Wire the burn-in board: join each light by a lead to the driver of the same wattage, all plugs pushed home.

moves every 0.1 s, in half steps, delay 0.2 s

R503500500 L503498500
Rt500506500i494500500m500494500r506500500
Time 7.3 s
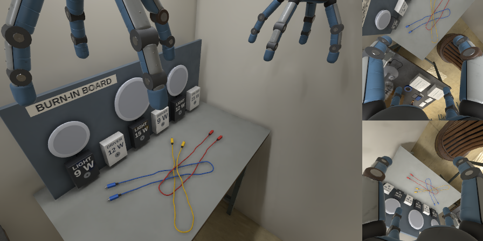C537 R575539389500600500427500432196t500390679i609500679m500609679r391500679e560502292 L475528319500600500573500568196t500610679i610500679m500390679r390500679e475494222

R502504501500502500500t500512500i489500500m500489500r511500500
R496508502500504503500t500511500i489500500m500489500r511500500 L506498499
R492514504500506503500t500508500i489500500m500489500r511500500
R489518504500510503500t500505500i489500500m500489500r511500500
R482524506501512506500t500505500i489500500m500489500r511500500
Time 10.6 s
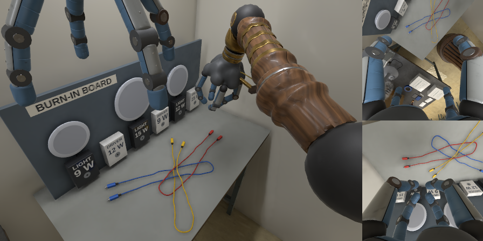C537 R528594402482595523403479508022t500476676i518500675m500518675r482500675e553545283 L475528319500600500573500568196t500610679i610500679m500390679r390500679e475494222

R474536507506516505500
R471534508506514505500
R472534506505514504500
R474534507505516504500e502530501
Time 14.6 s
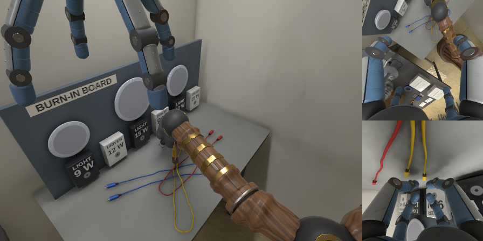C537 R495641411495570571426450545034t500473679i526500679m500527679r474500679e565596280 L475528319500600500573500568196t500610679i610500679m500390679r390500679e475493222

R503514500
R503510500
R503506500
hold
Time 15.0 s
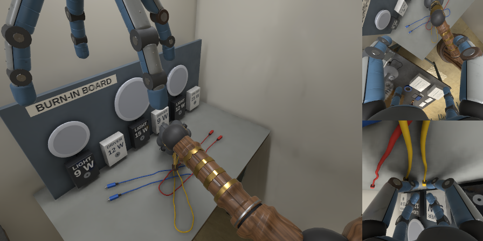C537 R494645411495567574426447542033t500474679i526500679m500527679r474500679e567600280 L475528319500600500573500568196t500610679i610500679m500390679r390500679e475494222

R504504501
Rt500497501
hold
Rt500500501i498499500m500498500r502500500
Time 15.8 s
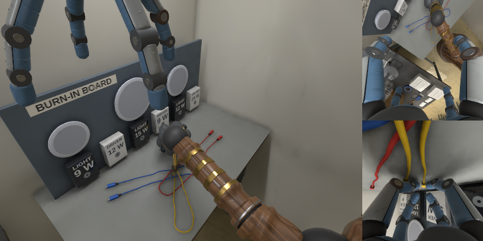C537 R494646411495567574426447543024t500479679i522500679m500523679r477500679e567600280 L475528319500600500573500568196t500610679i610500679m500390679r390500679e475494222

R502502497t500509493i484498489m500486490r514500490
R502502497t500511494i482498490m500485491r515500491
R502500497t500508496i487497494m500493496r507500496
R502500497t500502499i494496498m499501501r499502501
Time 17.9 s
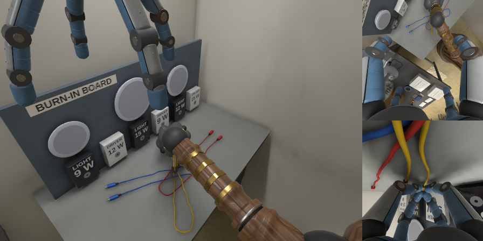C537 R494644409495567574426447542005t500485677i516505676m501509673r491498673e567599279 L475528319500600500573500568196t500610679i610500679m500390679r390500679e475494222

R479456475500486500500i494495497
R472462468500478500500
R466464460500470500500t500505498i492495496m500498499r502501499
R461468453500466500500e503482467
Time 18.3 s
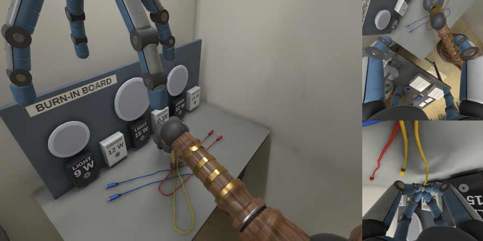C537 R489635405489567573423448536007t500484678i516504677m500511675r489499675e566595274 L475528319500600500573500568196t500610679i610500679m500390679r390500679e475493222

R459470452500466500500e504482470
R459472452502466501500t500506496i490496495m499495497r505501497e504486475
R458476454500464503500t500508496i487496494m499493496r507501496
R458484454499464502500
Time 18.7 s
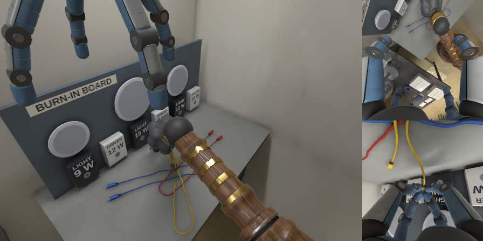C537 R479629394471567568416448515007t500484678i516504677m501511675r489499675e568591266 L475528319500600500573500568196t500610679i610500679m500390679r390500679e475493222

R459492455500464500500t500509495i486495492m499492495r508501495
R458498454500464500500t500510494i484495491m499490494r510502494
R458500454499464502500t500511493i482495489m499488493r512502493e502504501
R461500453499464502500t500512492i481495488m499488492r512502492e499502504
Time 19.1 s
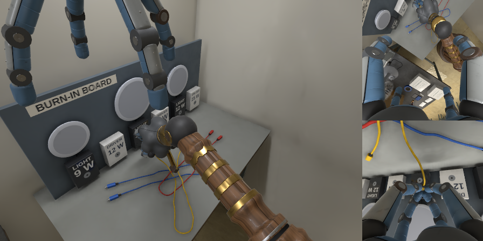C537 R469626384454567558415448492005t500485678i515505677m501510674r490498674e569592264 L475528319500600500573500568196t500610679i610500679m500390679r390500679e475493222

R464502459499468502500t500512493m499487492r513502492e498506509
R469502465500472500500e497508513
R480500477500480500500
R490498487499488502500
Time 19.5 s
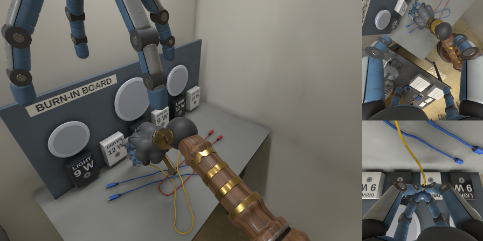C537 R459627374441567545420448471003t500486677i515505677m501509674r491498674e569593264 L475528319500600500573500568196t500610679i610500679m500390679r390500679e475494222

R498500493
hold
R503498500
hold
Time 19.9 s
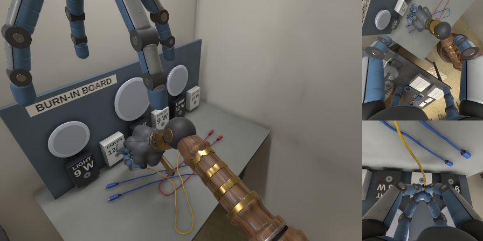C537 R457627371437567540422448465003t500486677i515505677m501509674r491498674e570593265 L475528319500600500573500568196t500610679i610500679m500390679r390500679e475493222

hold
R499502502
R495508506
R491518511
R487524513
R483528515
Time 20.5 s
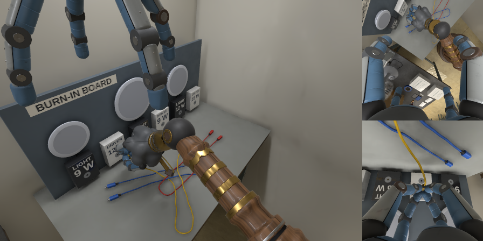C537 R455628372437567540422447465003t500486677i515505677m501509674r491498674e569594267 L475528319500600500573500568196t500610679i610500679m500390679r390500679e475493222

R480528515e488500528
R486522514
R490514510
R494506508
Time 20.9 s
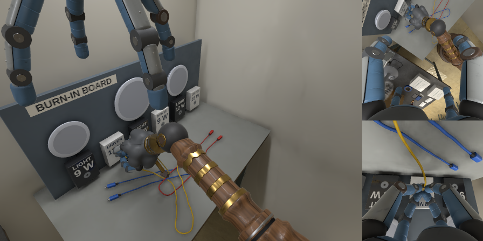C537 R451635375437567540422448466003t500486677i515505677m501509674r491498674e567595272 L475528319500600500573500568196t500610679i610500679m500390679r390500679e475494222

R495500506
R496498505
R496498505
R499496504t500510494i484495491m499491494r509502494
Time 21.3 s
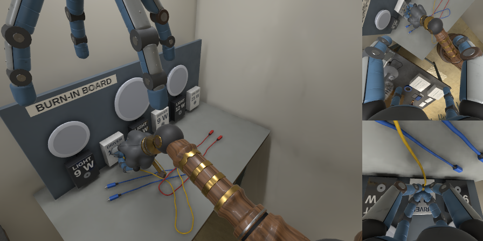C537 R449637377437567540422448466003t500486677i515505677m501509674r491498674e566595274 L475528319500600500573500568196t500610679i610500679m500390679r390500679e475493222

R499496504t500508496i486495493m499493496r507502496
Rt500510494i484495491m499491494r509502494
Rt500512493i482495489m499489493r512502493
Ri481495488m499488492r513502492
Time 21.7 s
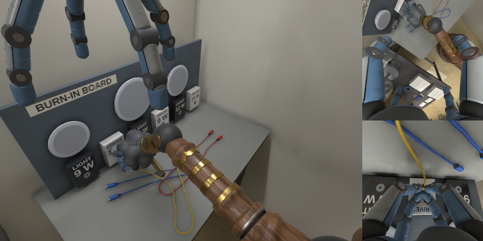C537 R448637377437567540422448465004t500485677i515505677m501509674r491498674e566595275 L475528319500600500573500568196t500610679i610500679m500390679r390500679e475494222

hold
Ri481495489
R500498503
R499498504
hold
R499498504
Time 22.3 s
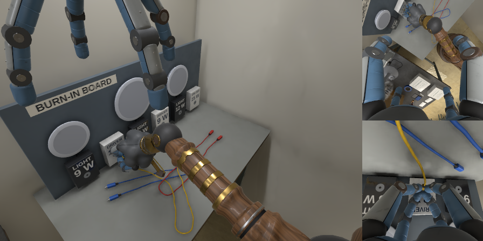C537 R448637377437567540422448465004t500486677i515505677m501509674r491498674e566595275 L475528319500600500573500568196t500610679i610500679m500390679r390500679e475494222

R498498506
R498498506
hold
Rt500509495i485496492m499491495r509502495
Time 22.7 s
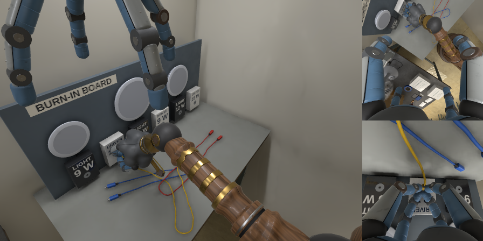C537 R448637378437567540422448465003t500486677i515505677m501509674r491498674e566594276 L475528319500600500573500568196t500610679i610500679m500390679r390500679e475494222

Rt500503498i495499497m500497498r503501498
Rt500499500i501500500m500501500r499500500
Rt500499500i501500500m500501500r499500500
Rt500498500i501500500m500502500r499500500
Rt500497500i502499500m500503500r497500500
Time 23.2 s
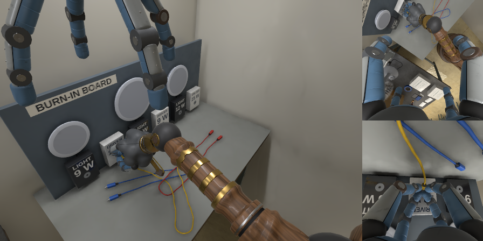C537 R447637378437567540422448465007t500484678i517506678m501510675r489498675e565594276 L475528319500600500573500568196t500610679i610500679m500390679r390500679e475494222

R503496500t500495500i505498500m500506501r494501501
Rt500495501i506496501m500508503r491501503
Ri506495501m499509503r491502503
Rt500498501i503497501m499507503r493501503
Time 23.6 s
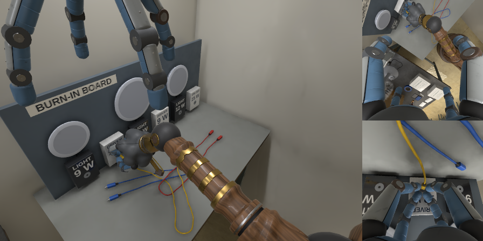C537 R447637378437567540422447465018t500479678i521504678m501516676r484498676e565594276 L475528319500600500573500568196t500610679i610500679m500390679r390500679e475493222

Ri501498500r493502503
Rt500499500r492502503
Ri500499500m500502501r491503504
R504496501r490503504
R506496499r489503504
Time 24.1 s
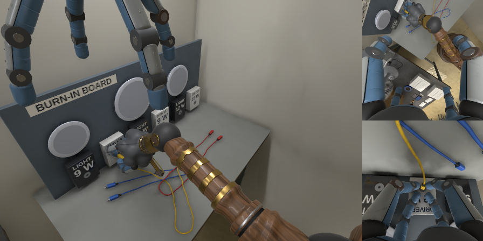C537 R447637378437567540422447466026t500477679i524501678m500523678r481498676e565594276 L475528319500600500573500568196t500610679i610500679m500390679r390500679e475493222

R507496498i500499500r489503504
R509498495r490503504
R512504492r491503504
R513510490
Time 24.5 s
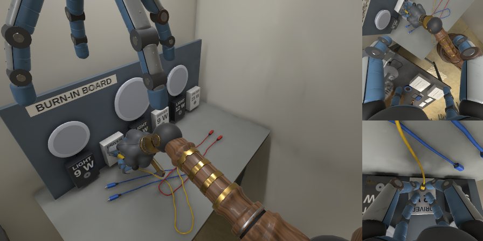C537 R449636377437567540422447466028t500477679i524500679m500524679r475501679e566595274 L475528319500600500573500568196t500610679i610500679m500390679r390500679e475493222

R512510492r497500501
R509506492r504498498e501500498
R507502495r507498497e497496500
hold
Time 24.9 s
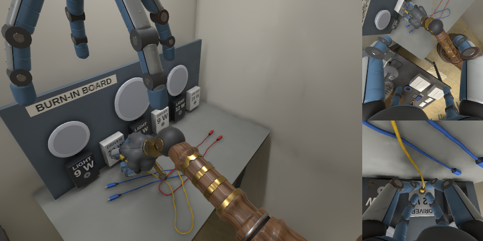C537 R451639375437567540422447465028t500477679i524500679m500524679r470502681e568597272 L475528319500600500573500568196t500610679i610500679m500390679r390500679e475493222

hold
Rt500502500i498500500m500497500r503499500
Rt500508500i492500500m500495500r508499500
Rt500505500i490500500m500495500r510500500
Rt500505500i495500500m500494500r506500500
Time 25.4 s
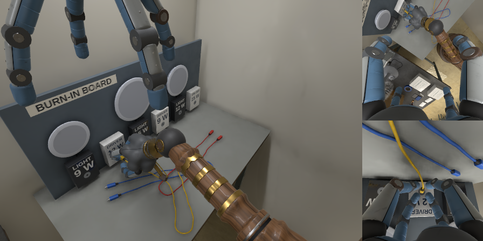C537 R451639375437567540422447465025t500478679i523500679m500523679r476500679e568597272 L475528319500600500573500568196t500610679i610500679m500390679r390500679e475493222

Rt500504500i495500500m500494500r505500500
Rt500502499i497500498m500497498r503500498
Rt500506496i489500494m500491494r511500494
Rt500512493i481500489m500484490r519500489
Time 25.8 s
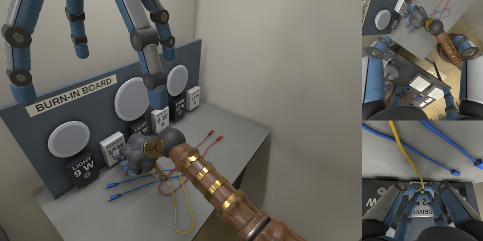C537 R451639375437567540422447465012t500484679i516500679m500516679r484500680e568597272 L475528319500600500573500568196t500610679i610500679m500390679r390500679e475493222

Rt500514492i478500487m500482489r522500487
Rt500512494i480499489m500484491r520500488
Rt500513493i478499488m500482490r522500487
R499500502i479498487
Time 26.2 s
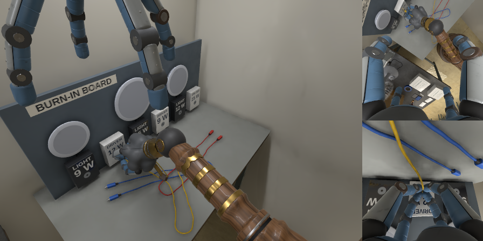C537 R451638375437566540422447465005t500487677i513502678m499512676r487500678e568597272 L475528319500600500573500568196t500610679i610500679m500390679r390500679e475493222

R498498503t500512493i480498488m501484490r520500488
R495498506t500511494i482499489m501486492r518501489
R493498509t500510495i484499491m501489493r516501491
R490498510t500509495i485499492m501490494r514501492
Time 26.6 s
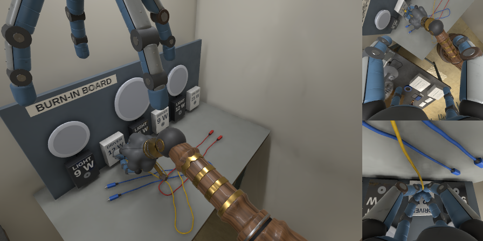C537 R451638375437566540422447465004t500487678i513501678m499511676r488499678e568596272 L475528319500600500573500568196t500610679i610500679m500390679r390500679e475494222

R488500511t500508495i486498492m499492495r511502493
R486500512t500508496i487498493m499494497r509503495
R486500512t500507497i488498494m499495498r508503496
Rt500506497i489499494m499497498r506503497
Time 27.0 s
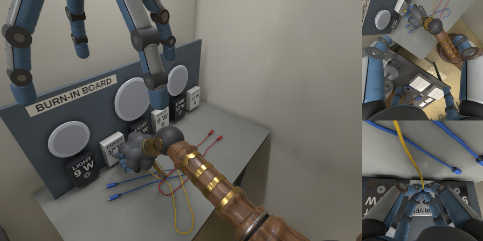C537 R449638376437567540422448466004t500486678i514502679m501509675r490497677e566595274 L475528319500600500573500568196t500610679i610500679m500390679r390500679e475494222

Rt500505497i491499495m499499499r504503498
R491500511
hold
R493500509i491499496m499498500
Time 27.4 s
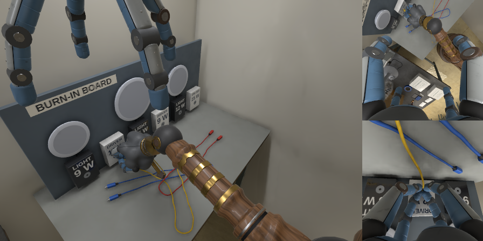C537 R449638376438567540422448466005t500485679i515501679m501510675r490497677e566595275 L475528319500600500573500568196t500610679i610500679m500390679r390500679e475494222

R496500505t500502499i495499497m499502501r500503500
R502500501t500499500i499499499m499505502r496503501
R503498500t500492500i508499500m499513503r487503502
R503498500t500497501i503498500m500506503r492502502
